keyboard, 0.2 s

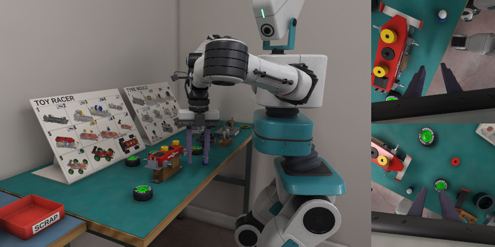R 38 261 1092, -1 100 0, 7 0 100, 34. L 42 321 866, 0 100 -1, 100 0 6, 42. Base. Camera 392, 0 22 97, 100 -1 0

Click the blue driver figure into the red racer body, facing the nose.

R> d12 f3 w25 q16 L> d13 w43 e5
